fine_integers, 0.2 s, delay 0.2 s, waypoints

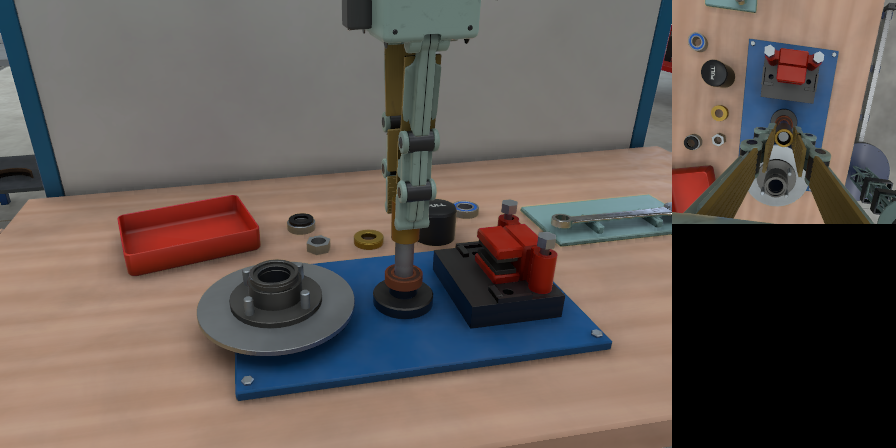R 651 -457 141, 1 0 -100, -100 0 -1, 29. Camera 144 -305 372, 89 -14 -44, -16 -99 -3
65074,-45699,14108,-22174,22249,-117,2860

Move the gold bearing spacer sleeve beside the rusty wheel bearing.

66105,-45742,19302,-22278,22179,-74,2411
